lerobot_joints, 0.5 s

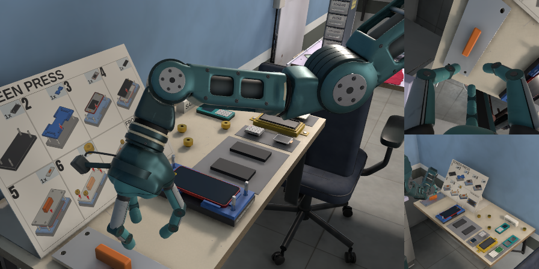R joints -27 41 56 32 -71 127, 548 305 934, 1 1 -100, -22 -97 -1, 51, tips 0 -34 152, 29 17 153, -30 17 153. Torso joints 763. Base. Camera 310 744 1392, 27 -83 -49, -94 -33 3
{"j1.pos": -27.1, "j2.pos": 41.1, "j3.pos": 55.9, "j4.pos": 31.5, "j5.pos": -71.2, "j6.pos": 126.6, "grip.pos": 35, "thumb_x.pos": 0.0, "thumb_y.pos": -33.7, "thumb_z.pos": 152.2, "index_x.pos": 29.4, "index_y.pos": 17.0, "index_z.pos": 152.6, "middle_x.pos": -29.5, "middle_y.pos": 17.0, "middle_z.pos": 152.8, "t1.pos": 763.2, "forward.pos": 0.0, "left.pos": 0.0, "turn_left.pos": 0.0}

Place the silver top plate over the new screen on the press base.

{"j1.pos": -27.4, "j2.pos": 39.6, "j3.pos": 59.6, "j4.pos": 31.0, "j5.pos": -72.7, "j6.pos": 127.9, "grip.pos": 35, "thumb_x.pos": 0.0, "thumb_y.pos": -33.7, "thumb_z.pos": 152.1, "index_x.pos": 29.9, "index_y.pos": 17.2, "index_z.pos": 153.0, "middle_x.pos": -29.8, "middle_y.pos": 17.2, "middle_z.pos": 152.9, "t1.pos": 763.1, "forward.pos": 49.2, "left.pos": 0.4, "turn_left.pos": 1.2}
